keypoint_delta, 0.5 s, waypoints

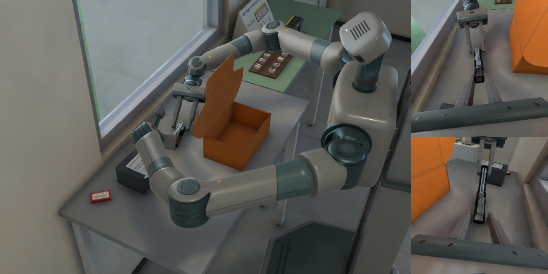R -90 1217 1449, -23 49 -84, -96 0 26, 46. L -131 1160 1289, 17 71 68, 97 0 -25, 26. Base. Camera 1236, 0 66 75, 100 0 0

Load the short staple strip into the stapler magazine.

R516486466437458491466455506 L500501501495500500505500498 B500500500
